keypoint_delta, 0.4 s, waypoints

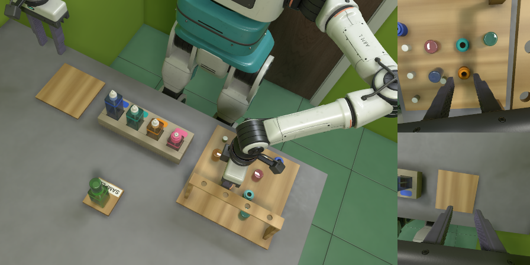R -290 820 666, 0 100 0, -90 0 44, 47. L 204 948 358, 0 100 0, -35 0 -94, 42. Base. Camera 1008, 11 88 46, 99 -13 0

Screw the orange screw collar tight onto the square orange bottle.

R500500500500500500500501499 L505511496527500495474500503 B500500500
